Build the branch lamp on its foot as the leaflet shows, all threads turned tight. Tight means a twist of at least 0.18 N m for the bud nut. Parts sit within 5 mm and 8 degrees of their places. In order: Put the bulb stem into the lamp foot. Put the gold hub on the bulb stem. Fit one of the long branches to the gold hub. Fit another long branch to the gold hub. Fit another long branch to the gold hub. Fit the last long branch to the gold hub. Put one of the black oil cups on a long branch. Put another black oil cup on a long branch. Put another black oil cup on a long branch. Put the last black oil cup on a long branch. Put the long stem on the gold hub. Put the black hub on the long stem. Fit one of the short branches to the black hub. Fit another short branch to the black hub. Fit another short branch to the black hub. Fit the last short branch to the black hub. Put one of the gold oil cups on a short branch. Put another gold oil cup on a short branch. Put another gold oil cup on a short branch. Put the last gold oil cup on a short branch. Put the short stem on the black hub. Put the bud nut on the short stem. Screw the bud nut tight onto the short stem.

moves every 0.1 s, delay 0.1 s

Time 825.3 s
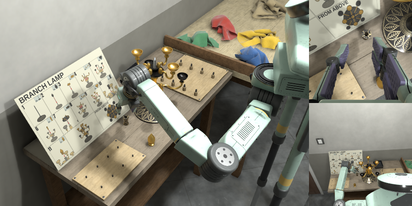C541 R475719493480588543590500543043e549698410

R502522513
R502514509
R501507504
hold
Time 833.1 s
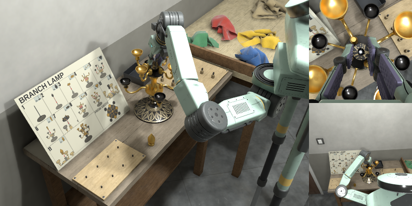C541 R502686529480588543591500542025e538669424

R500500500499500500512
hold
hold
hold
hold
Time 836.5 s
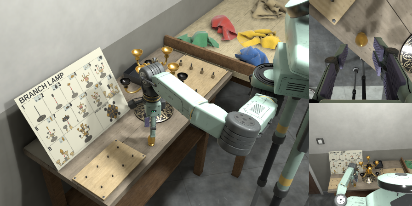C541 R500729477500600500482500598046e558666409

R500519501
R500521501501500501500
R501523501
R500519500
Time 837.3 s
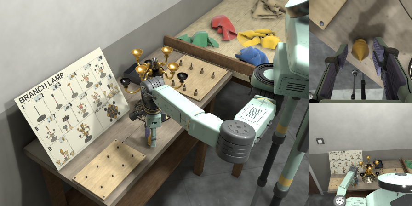C541 R500743478500600500482499598046e557672407

R500500500500500500471
hold
hold
hold
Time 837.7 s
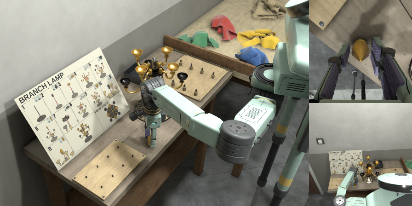C541 R500743478500600500482499598030e557672407

hold
hold
hold
hold
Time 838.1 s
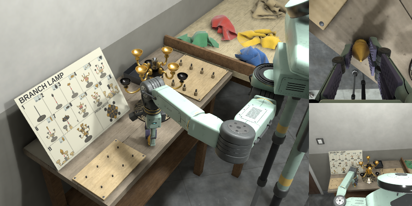C541 R500743478500600500482500598028e557672407

hold
hold
R500491500
R499480499
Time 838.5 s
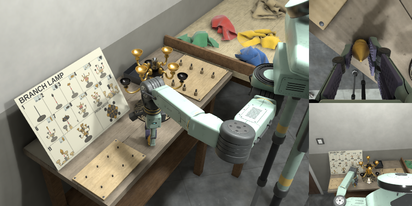C541 R500742478500600501482499598028e557672407

R497467497500499499500
R496456496500498497500
R496445500500496496500
R497437505499493494500
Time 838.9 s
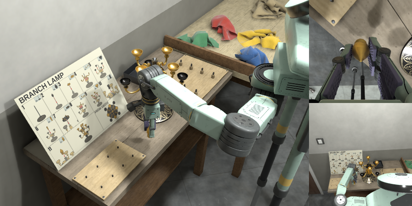C541 R499725477503600501479500598028e558664410

R499433512499490493500
R500436517499489493500e484478522
R501436524498488494500e478483526
R502440528497488494500e480477532
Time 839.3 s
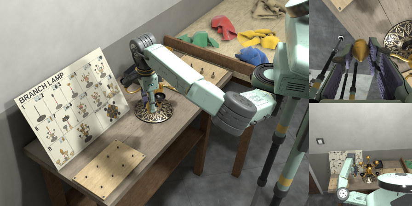C541 R499697484512599500465504593028e552653419

R502443534496486496500e479477536
R502446540495485498500e477480539
R503453548495483501500e476484541
R504463554496482504500e481484541
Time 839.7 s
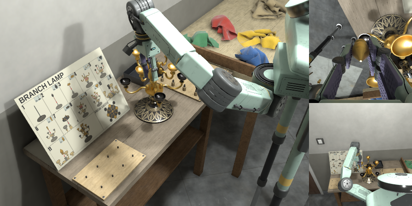C541 R500676497516599497448511585028e546646431

R505476557498481508500e483489537
R504489554499482510500e485496531
R504500547501484509500e487500523
R504507538502487507500e490502515
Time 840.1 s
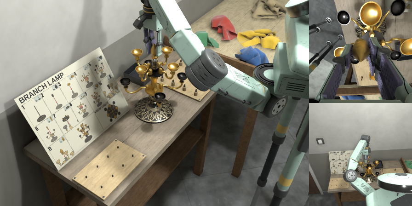C541 R502668521506600497427506568028e538641447

R504510526502490505500e490507509
R503509516502493503500e489512505
R502505507501496501500e492510502
Re497503501
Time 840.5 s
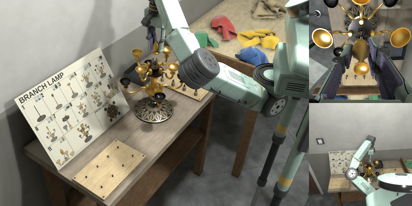C541 R504671531499600500418500558028e534644452

R500500500
R500500500
hold
R499501498
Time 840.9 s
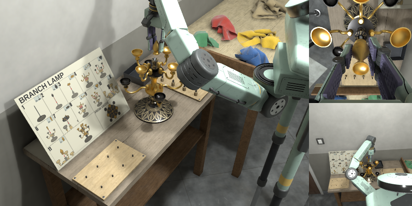C541 R504672531500600500418500557028e533645453

R498503497
R498504497501500500500
R498504498
R498504498
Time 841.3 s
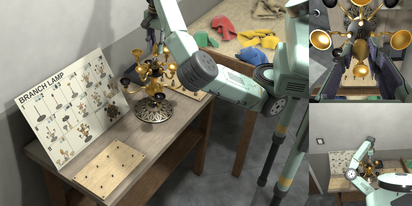C541 R503673530499600500418499557028e533645452

R498505498
R499505499
R500504500
R500504500
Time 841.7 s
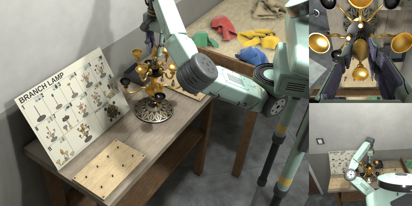C541 R502675530500600501418499557028e533647450

R500505500
R500505500
R500504500
R500504500
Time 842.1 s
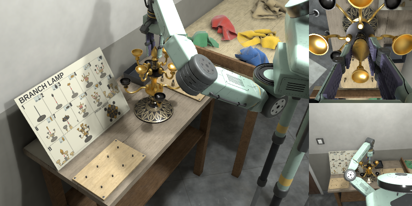C541 R502677529499600500418499557028e532647450

R500505500
R500500500
hold
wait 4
R500500500500515500500
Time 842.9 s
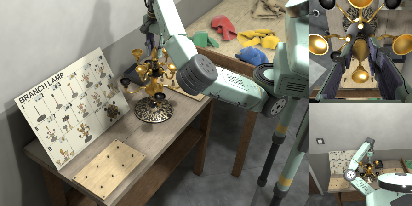C541 R502677529499600500418499557028e532647450

R500500500500532500500
R500500500500545500500
R500500500500552500500
R500500501500555500500e491514503
